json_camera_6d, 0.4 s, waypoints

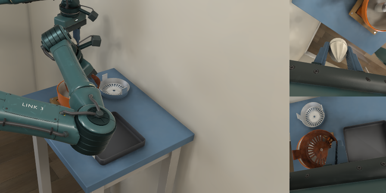R -158 -35 1086, 32 53 79, 65 48 -59, 2. L -257 -175 1265, -9 82 57, -52 45 -72, 41. Base. Camera 755, 9 -81 -58
{"right": {"position": [-0.158, -0.035, 1.086], "rotation": [0.685, -0.704, 0.191, 0.653, 0.476, -0.589], "gripper": 0.002}, "left": {"position": [-0.257, -0.175, 1.265], "rotation": [0.850, 0.359, -0.386, -0.520, 0.452, -0.725], "gripper": 0.041}, "base": [0.000, 0.000, 0.000]}

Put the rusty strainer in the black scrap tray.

{"right": {"position": [-0.102, 0.024, 1.044], "rotation": [0.627, -0.742, 0.237, 0.723, 0.442, -0.531], "gripper": 0.000}, "left": {"position": [-0.257, -0.175, 1.265], "rotation": [0.847, 0.362, -0.389, -0.524, 0.452, -0.722], "gripper": 0.031}, "base": [0.000, 0.000, 0.000]}
